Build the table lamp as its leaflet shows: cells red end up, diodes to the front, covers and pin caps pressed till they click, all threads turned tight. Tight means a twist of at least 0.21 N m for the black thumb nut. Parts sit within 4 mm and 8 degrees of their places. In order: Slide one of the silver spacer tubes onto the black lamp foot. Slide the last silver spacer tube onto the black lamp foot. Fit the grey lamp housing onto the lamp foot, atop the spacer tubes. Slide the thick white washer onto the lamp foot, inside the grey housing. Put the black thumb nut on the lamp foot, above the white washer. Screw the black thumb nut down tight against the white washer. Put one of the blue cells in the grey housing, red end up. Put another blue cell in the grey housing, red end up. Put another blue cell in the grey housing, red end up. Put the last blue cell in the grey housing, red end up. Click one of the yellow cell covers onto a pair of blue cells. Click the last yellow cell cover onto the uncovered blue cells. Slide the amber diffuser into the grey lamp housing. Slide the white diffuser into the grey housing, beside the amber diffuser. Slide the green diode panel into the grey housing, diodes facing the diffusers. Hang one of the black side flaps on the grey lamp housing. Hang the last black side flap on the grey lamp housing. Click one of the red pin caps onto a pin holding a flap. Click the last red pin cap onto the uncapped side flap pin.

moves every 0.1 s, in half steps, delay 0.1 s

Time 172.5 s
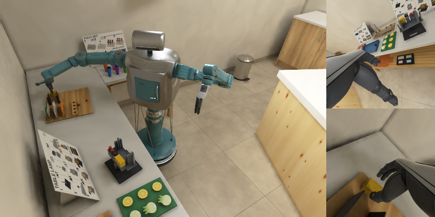C541 R278768604500600501451499587043t515518625i524576626m507576625e353700615 L562707494500600500535500594096t515512623i521394624m504394625e615701555

R500522500t500504500i500494500m500495500
R500516500t500504500i500494500m500495500
R500510500t500504500i500494500m500495500
R500504500t500505500i500493500m500495500
Rt500505500i500493500m500495500
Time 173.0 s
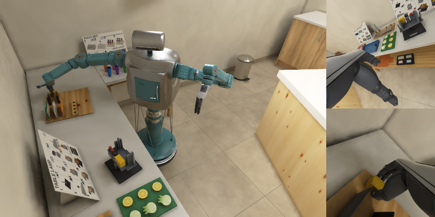C541 R278771604500600500451499587030t515523625i524568626m507569625e353701614 L562707494500600500535500594096t515512623i521394624m504394625e615701555

Rt500500499i500498500m500495500
Rt500503499i499497499m500499500
Rt501512497i499493498m500497498
Rt502522495i498490497m499494497
Rt502526493i498487496m499490496
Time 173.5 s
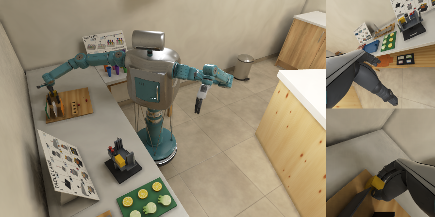C541 R278772604500600500451499587027t515524624i524565626m507566625e353701614 L562707494500600500535500594096t515512623i521394624m504394625e615701555

R500492500
R500478500i498486496m500489496
R500462500
R500452500
R500446500
